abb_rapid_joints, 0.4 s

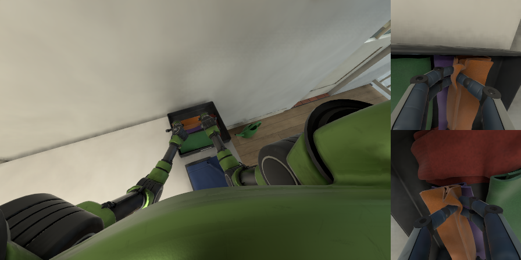R joints -4 -3 85 -15 -28 -159, 563 -201 57, 27 2 -96, -96 12 -27, 0, tips 0 -5 145, 12 13 146, -12 12 146. L joints -35 6 75 -49 -43 -117, 549 -6 57, 28 2 -96, 96 5 28, 2, tips 0 7 144, 12 -11 146, -12 -13 146. Torso joints 771. Base. Camera 93 -17 955, 42 -11 -90, -26 -97 0
T_ROB_R: MoveAbsJ [-3.9,-2.8,85.4,-14.8,-28.0,-158.5], vmax, fine, tool0;
T_ROB_R: g_MoveTo 0.4;
T_ROB_R: Set_thumb [0.0,-4.9,144.7];
T_ROB_R: Set_index [11.5,13.0,146.0];
T_ROB_R: Set_middle [-11.5,12.1,146.0];
T_ROB_L: MoveAbsJ [-34.7,6.4,74.5,-48.9,-42.7,-116.8], vmax, fine, tool0;
T_ROB_L: g_MoveTo 2.2;
T_ROB_L: Set_thumb [0.0,7.4,143.9];
T_ROB_L: Set_index [11.5,-11.1,146.0];
T_ROB_L: Set_middle [-11.5,-12.7,146.2];
Set_torso [770.7];
Set_base [0.0,0.0,0.0];

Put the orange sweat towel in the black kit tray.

T_ROB_R: MoveAbsJ [-4.2,-5.9,87.3,-17.9,-24.5,-155.2], vmax, fine, tool0;
T_ROB_R: g_MoveTo 0.0;
T_ROB_R: Set_thumb [0.0,17.1,131.8];
T_ROB_R: Set_index [11.5,-4.9,138.6];
T_ROB_R: Set_middle [-11.5,-5.9,138.1];
T_ROB_L: MoveAbsJ [-36.3,4.2,76.3,-52.2,-43.1,-113.2], vmax, fine, tool0;
T_ROB_L: g_MoveTo 0.0;
T_ROB_L: Set_thumb [0.0,-13.4,132.0];
T_ROB_L: Set_index [11.5,5.3,138.8];
T_ROB_L: Set_middle [-11.5,4.9,138.4];
Set_base [0.2,-0.1,0.0];
